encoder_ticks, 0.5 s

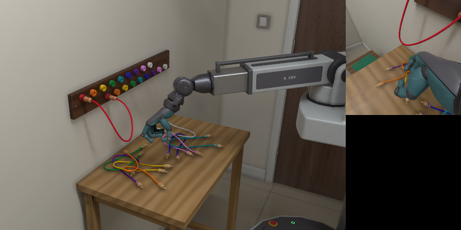R joints -34 86 109 11 -53 21, 585 440 142, -26 31 -91, 94 30 -16, 13, tips 17 26 104, 17 70 105, 6 36 87, -9 32 78, -19 32 70. Torso joints 703. Base. Camera 68 1472 784, 37 -83 -42, -91 -41 1
1661,3022,109,2178,1444,2289,13,17,26,104,17,70,105,6,36,87,-9,32,78,-19,32,70,703,0,0,2048

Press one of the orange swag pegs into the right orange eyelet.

1672,2963,141,2392,1397,1811,13,17,26,103,18,70,105,6,36,87,-9,32,78,-18,32,70,703,0,0,2048
